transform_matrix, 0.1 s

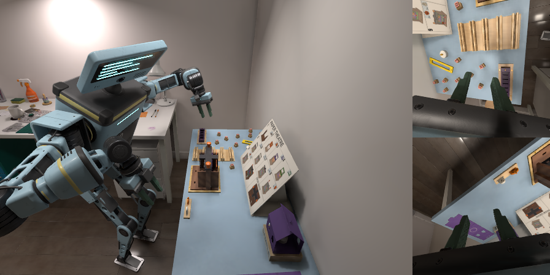R 447 -314 216, 39 11 -91, 9 98 16, 46. L 445 319 220, 31 0 -95, -95 5 -31, 38. Base. Camera 771 -773 778, -24 81 -53, 96 29 0
right matrix: -0.915 0.092 0.392 0.447 0.147 0.983 0.113 -0.314 -0.375 0.161 -0.913 0.216; gripper: 0.046
left matrix: -0.044 -0.950 0.308 0.445 -0.999 0.047 0.000 0.319 -0.015 -0.308 -0.951 0.220; gripper: 0.038
base: 0.000 0.000 0.000

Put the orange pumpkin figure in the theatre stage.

right matrix: -0.918 0.039 0.396 0.453 0.091 0.989 0.113 -0.286 -0.387 0.140 -0.911 0.195
left matrix: -0.044 -0.950 0.308 0.446 -0.999 0.047 0.000 0.319 -0.015 -0.308 -0.951 0.219
